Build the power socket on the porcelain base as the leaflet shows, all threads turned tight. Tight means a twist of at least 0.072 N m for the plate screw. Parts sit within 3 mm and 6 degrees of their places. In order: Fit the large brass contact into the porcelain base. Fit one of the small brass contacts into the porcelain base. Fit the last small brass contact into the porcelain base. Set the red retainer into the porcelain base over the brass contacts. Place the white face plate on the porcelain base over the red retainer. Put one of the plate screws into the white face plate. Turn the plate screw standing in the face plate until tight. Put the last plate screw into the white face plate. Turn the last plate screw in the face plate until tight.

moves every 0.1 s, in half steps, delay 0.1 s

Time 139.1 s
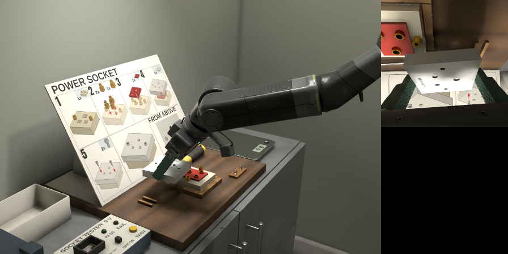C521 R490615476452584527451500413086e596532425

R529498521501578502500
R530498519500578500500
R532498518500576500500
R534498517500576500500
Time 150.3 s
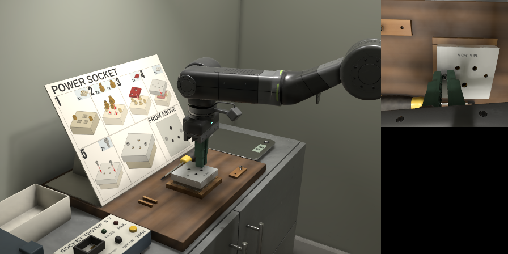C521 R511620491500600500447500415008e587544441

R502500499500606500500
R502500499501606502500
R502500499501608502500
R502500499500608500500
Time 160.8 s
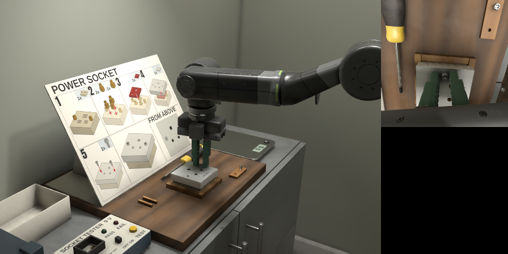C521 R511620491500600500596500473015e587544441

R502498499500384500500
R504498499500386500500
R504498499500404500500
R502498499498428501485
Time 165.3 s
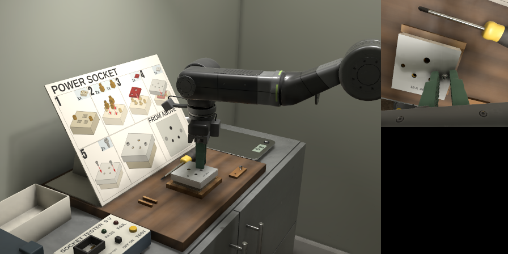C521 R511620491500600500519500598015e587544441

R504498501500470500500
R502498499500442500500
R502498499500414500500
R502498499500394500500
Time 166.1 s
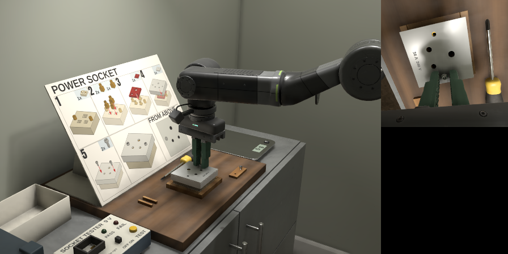C521 R511620491500600500416500554015e587544441

R503498501500382500500
R504498499500382500500
R504498499500384500500
R502496499500384500500
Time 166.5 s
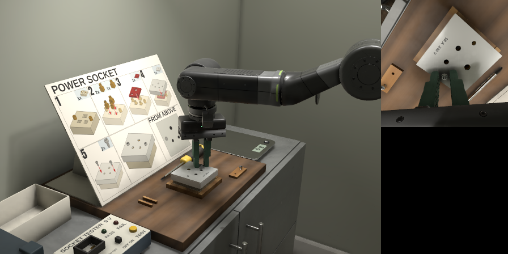C521 R511620491500600500405500469015e587544441

R502498499500384500500
R502498499500384500500
R502498499500384500500
R503498501500384500500
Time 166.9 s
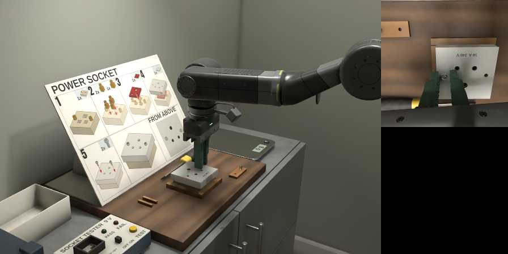C521 R511620491500600500464500407015e587544441

R503498501500382500500
R502498499500382500500
R502498499500384500500
R502498499500384500500
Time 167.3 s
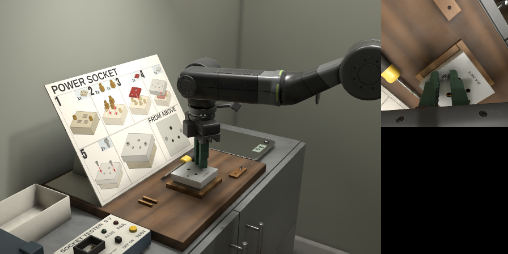C521 R511620491500600500550500413015e587544441

R504498499500384500500
R504498499500384500500
R502498499500384500500
R503498501500384500500
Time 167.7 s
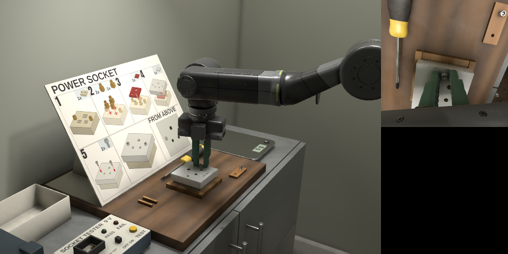C521 R511620491500600500599500484015e587544441

R503498501500382500500
R502498499500386500500
R502498499500404500500
R502498499500426500485
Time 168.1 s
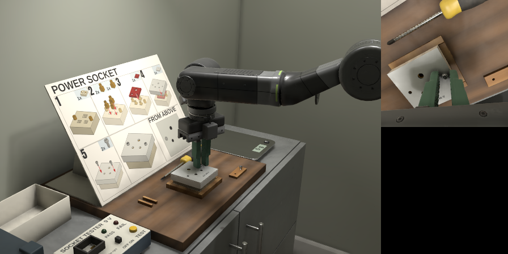C521 R511620491501600500576500564015e587544441

R503498501501460502500
R502498499499488503500
R504498499498498501500
R504498499500500500500
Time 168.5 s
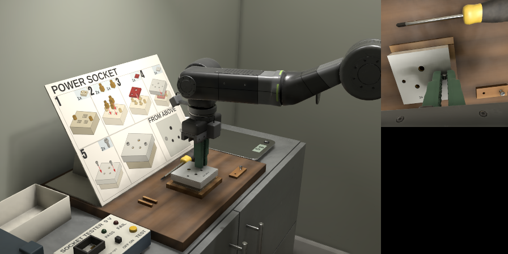C521 R511620491500600500557500582008e587544441

hold
hold
hold
R502498499500530500500
R502498499500562500500
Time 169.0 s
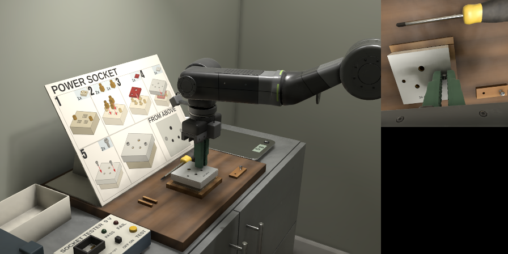C521 R511620491500600500557500582008e587544441

R502498499500588500500
R502498499500606500500
R502498499500614500500
R502498499500616500500
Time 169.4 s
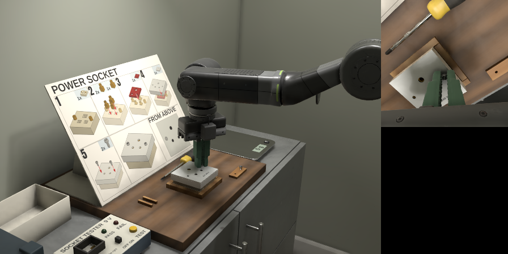C521 R511620491500600500595500532008e587544441

R502498499500616500500
R502498499501616502500
R502498499501616502500
R502498499499618503500
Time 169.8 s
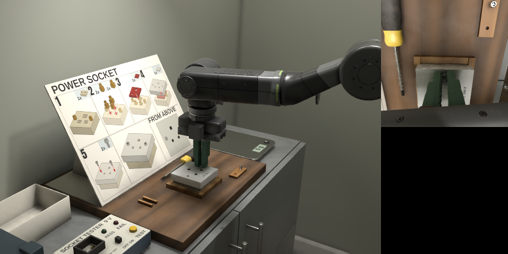C521 R511620491500600500585500447008e587544441

R502498499498618501500
R502498499500616500500
R502498499500616500500
R502498499501616502500
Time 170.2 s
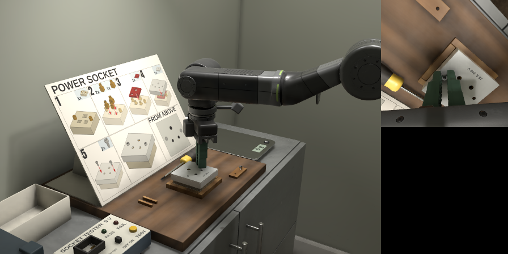C521 R511620491500600500512500401008e587544441

R502498499501616502500
R502498499500616500500
R502498499500618500500
R502498499501618502500
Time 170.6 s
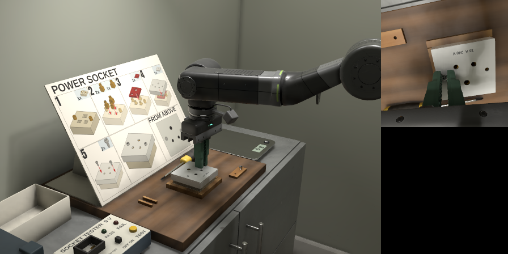C521 R511620491500600500431501428008e587544441

R502498499501616502500
R502498499501616502500
R502498499498616501500
R502498499498616501500
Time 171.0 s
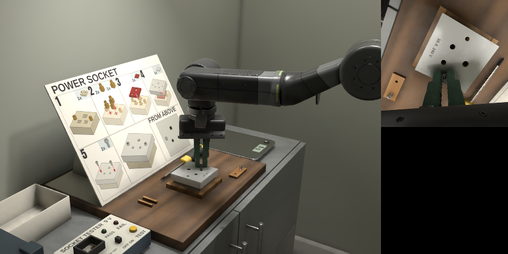C521 R511620491500600500400500508008e587544441

R503498501501616502500
R503498501501618502500
R502498499500618500500
R502498499500614500500
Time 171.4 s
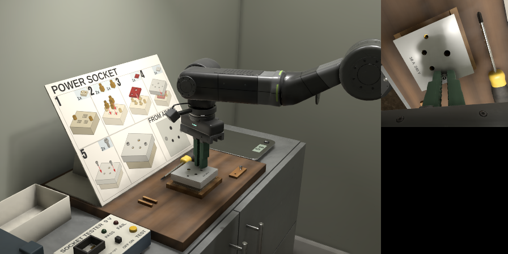C521 R511620491500600500444500583008e587544441

R502498499500596500500
R502498499500572500510
R504498499500540500507
R504498499500514500500
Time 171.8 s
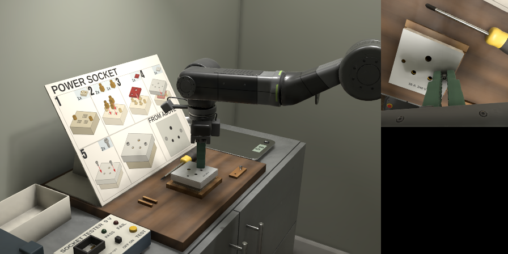C521 R511620491500600500513500599008e587544441

hold
R502498499500494500500
R503496501500470500500
R503492501500444500500
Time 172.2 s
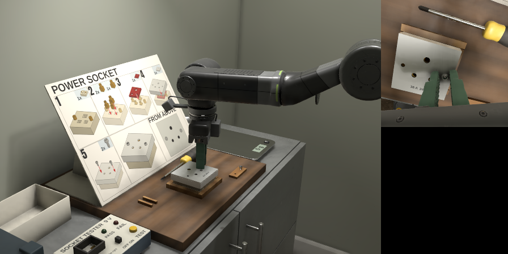C521 R511620491500600499517500599015e587544441

R502490499501416502500
R502490499501396502500
R502494499500388500500
R503498501500386500500
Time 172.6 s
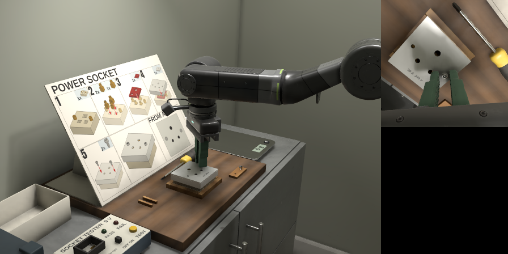C521 R511619491500600500459500591015e587544441

R503498501500386500500
R504496499500386500485
R502498499500386500500
R502498499500386500500
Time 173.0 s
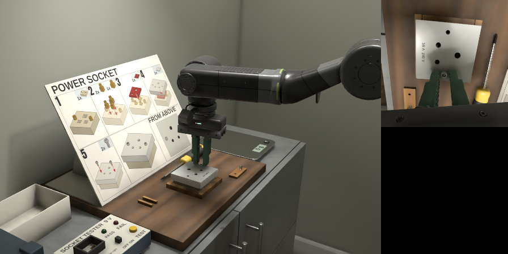C521 R511619491500600500404500527015e587544441

R503498501500386500500
R504498499500386500500
R502498499500386500500
R502498499500386500500
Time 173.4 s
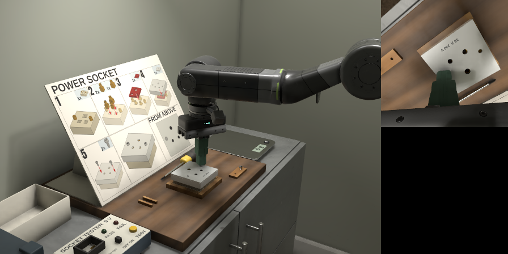C521 R511619491500600500417500444000e587544441

R503498501500386500500
R503498501500386500500
R502498499500386500500
R504498499500386500500
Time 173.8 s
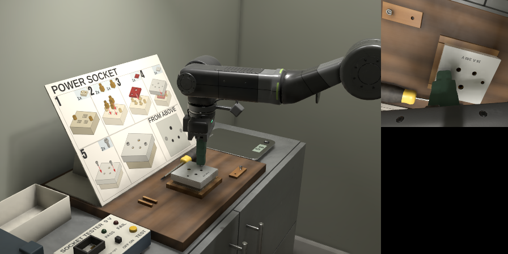C521 R511619491500600500489500401000e587544441

R504498499500386500500
R502498499500386500500
R502498499500386500500
R502498499501386502500
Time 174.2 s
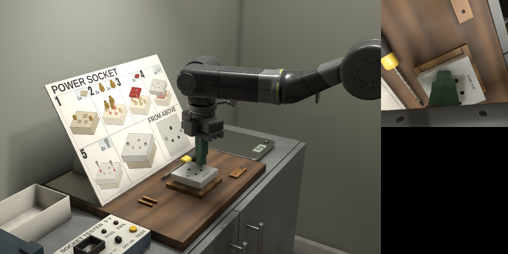C521 R511619491500600500569500428000e587544441

R502498499501386502500
R503498501500386500500
R503498501500386500500
R502498499500390500500
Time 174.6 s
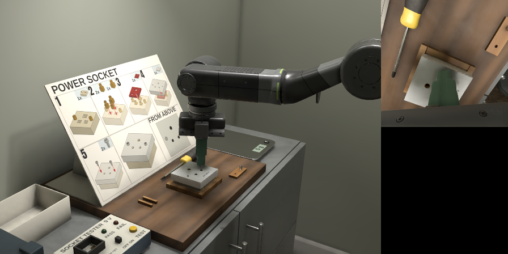C521 R511619491500600500600500506000e587544441

R504498499500406500500
R502500499500428500500
R503502501500460500500
R502506499
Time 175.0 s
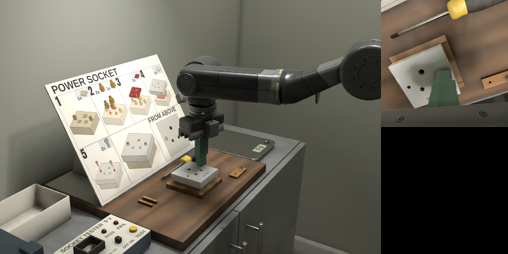C521 R511619491500600500572500570000e587544441

R502510499
R502512499
R502514499500500500500
hold
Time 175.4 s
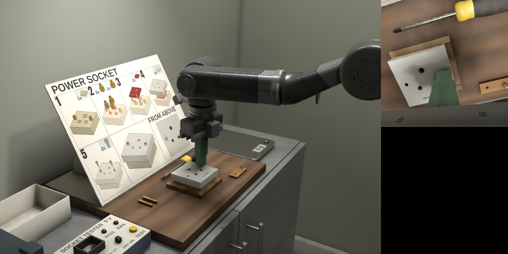C521 R511620491500600500567500574000e587544441

hold
R502516499500528500500
R502518499498560501500
R502520499498586501500
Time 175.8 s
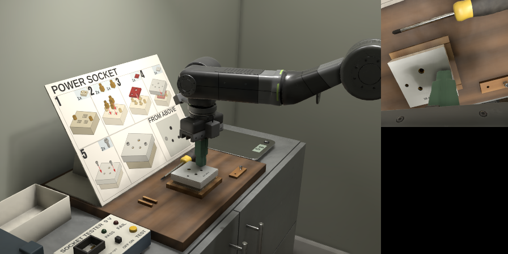C521 R511620491500600501573500569000e587544441

R502520499499604498500
R502522499499612498500
R500524500497612499500
R500526500497612499500
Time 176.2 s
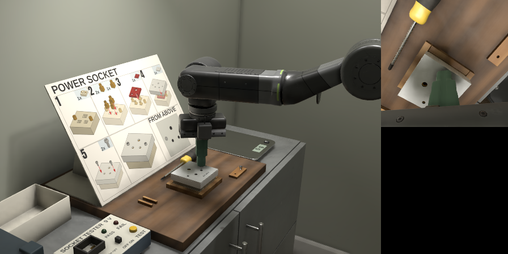C521 R511620491499600501600501503000e587544441

R500528500499614498500
R500528500500614500500
R500530500500614500500
R498532501497614499500
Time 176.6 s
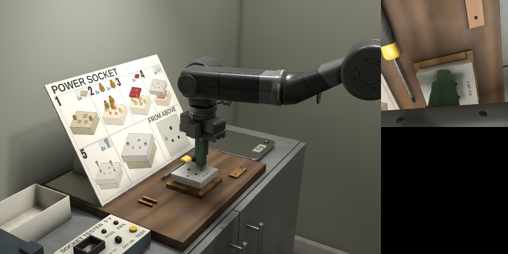C521 R511620491499600501569501427000e587544441

R498534501497614499500
R498536501497612499500
R496536501498612501500
R496538501500614500500
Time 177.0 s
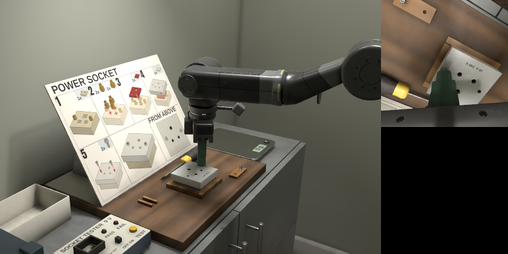C521 R511620491500600500491500400000e587544441

R496540501499610498500
R496540501497594499500
R496542501498578501500
R496542501498574501500
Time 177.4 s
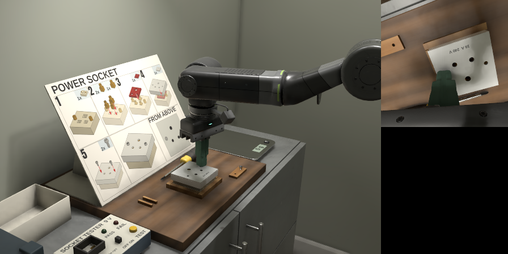C521 R511620491500600501423500436000e586544441

R496542501497576499500
R496542501499576498500
R496542501499576498500
R496542501497578499500
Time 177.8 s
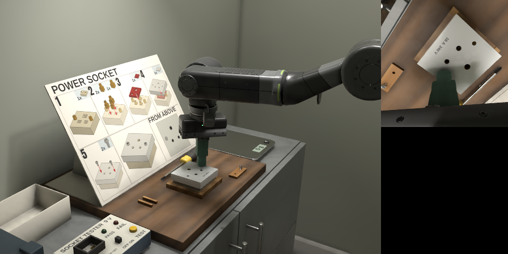C521 R511620491500600501401500485000e586544441

R494542502498578501500
R494542502500578500500
R494542502500576500500
R494542502500576500500
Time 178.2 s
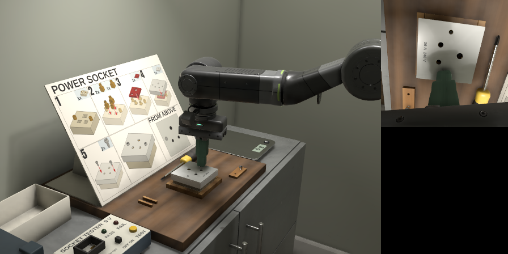C521 R511620491500600500409500541000e586544441

R494542502500578500500
R494542500500578500500
R494542500500578500500
R492542501500578500500
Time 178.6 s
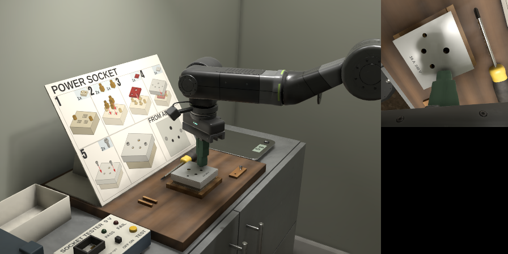C521 R511620491500600500445500583000e587544441

R492542501500578500500
R492542501500576500500
R491542503500572500500
R491542503500546500500
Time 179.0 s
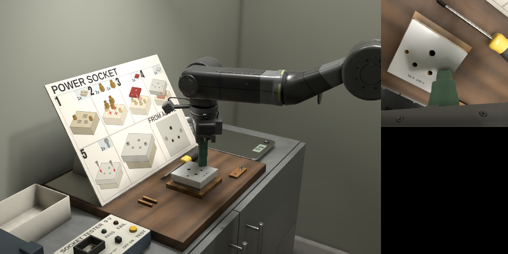C521 R512620491500600500498500600000e586544441

R491542503500518500500
hold
hold
R491518503500502500516
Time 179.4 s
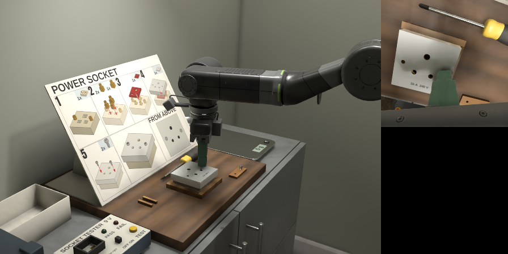C521 R511620491500600500518500598000e586544441

R493498505500500500500
R505488509501486502500
R524482513501468502500
R545486520501444502500
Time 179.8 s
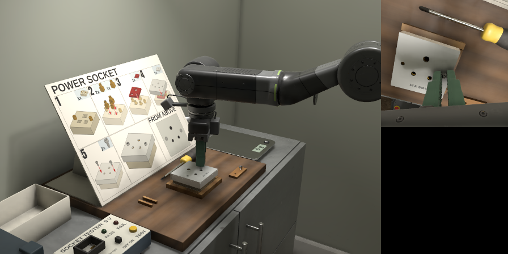C521 R511619492501600499513500599016e587544442

R558494524501426502505
R565498527501418502500
R566498529500414500500
R566500529500414500500
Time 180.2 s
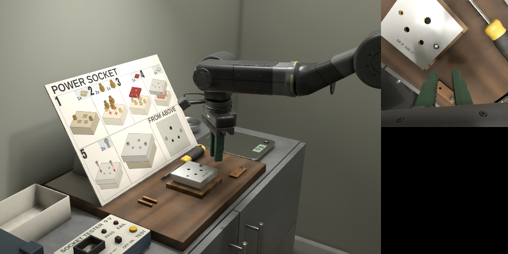C521 R522617497500600500463500593021e595538443

R563502528500416500500
R555512522500428500500
R542526517499444498500
R525532510499468498500
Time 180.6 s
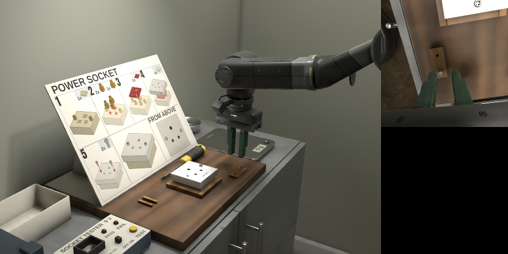C521 R536619503500600500416500554021e602533444

R510532503500488500500
R502520499
hold
R502500499
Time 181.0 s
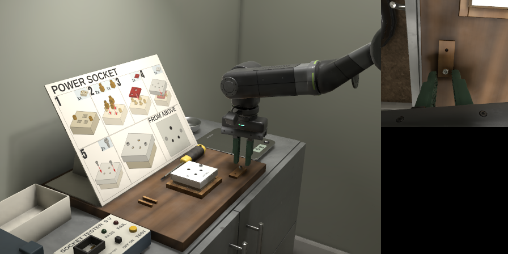C521 R538625505500600500409500541021e602534446

hold
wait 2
R501502497
R499508496
R499508496
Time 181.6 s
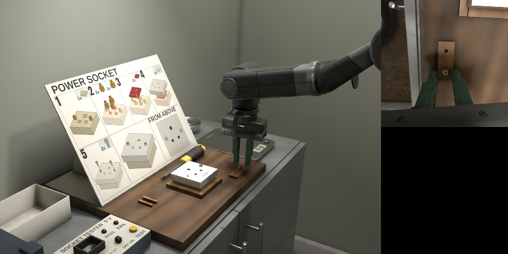C521 R538626504500600500409500541021e602534446

R499506496
R501504496
R501502497
hold
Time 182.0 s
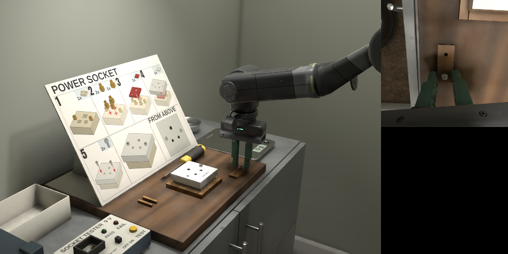C521 R538627504500600500409500541021e601534445

R500500500500500500479
hold
hold
hold
hold
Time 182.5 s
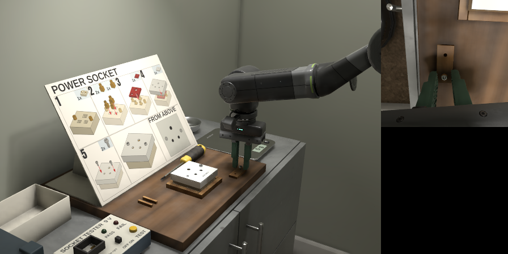C521 R538627504500600500409500541009e601535446

hold
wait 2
R502484499
R502466499
R501444497500494500500
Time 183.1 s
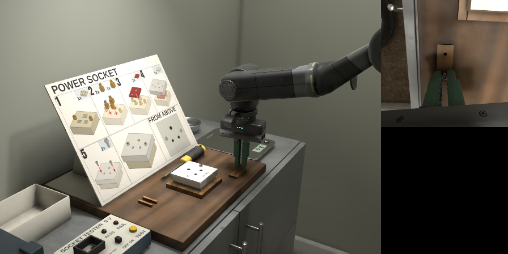C521 R538625504500600500409500541008e601534445

R493432494500480500500
R481446483500450500500
R470472475500422500500
R462490471500410500500
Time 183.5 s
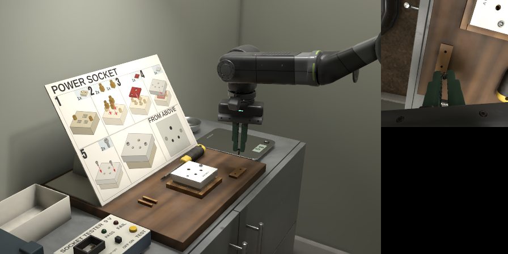C521 R535613501500600500401500515008e603532443

R462498471500406500500
R462500471500404500500
R462498471501404502500
R461498469501404502500
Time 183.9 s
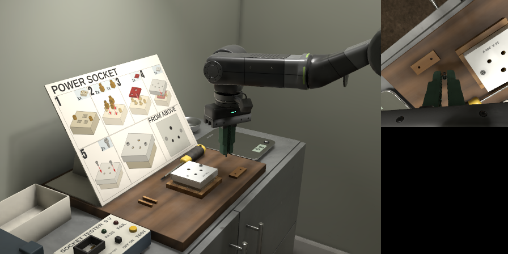C521 R526613495500600500416500446008e599534441

R464498471500404500500
R464500471500402500500
R462498471500402500500
R462498471500404500500
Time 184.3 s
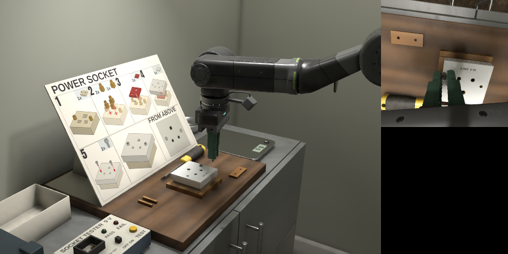C521 R517613489500600500475500403008e594537439

R462498471500404500500
R464498471500404500500
R464500473500406500500
R470500475500418500500
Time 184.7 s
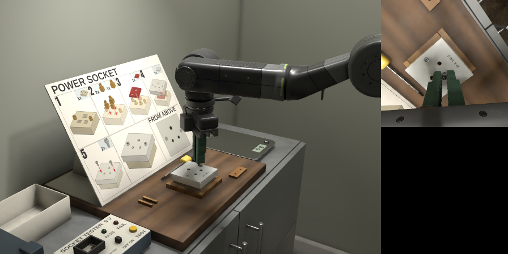C521 R508613482500600500546500411008e588541436

R475504479498434501500
R484510487499456503500
R493518494501476502500
R499512498
